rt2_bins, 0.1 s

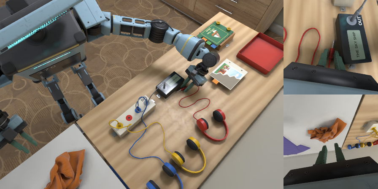R 478 -219 200, 55 20 -81, -34 94 0, 25. L 525 528 16, -6 -57 -82, -100 9 0, 21. Base. Camera 874 49 902, -43 25 -86, 54 84 -3

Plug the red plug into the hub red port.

0 128 128 128 128 128 128 197 128 128 128 128 128 128 205 128 128 128
